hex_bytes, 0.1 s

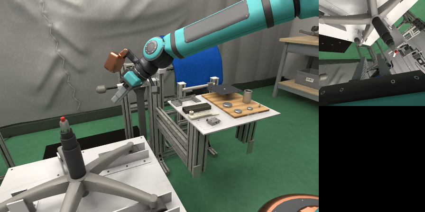R -163 269 643, -71 71 -1, -22 -23 -95, 27. Base. Camera 471, -1 43 90, 100 3 0

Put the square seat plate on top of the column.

87E7297537BF82685DC11800800800
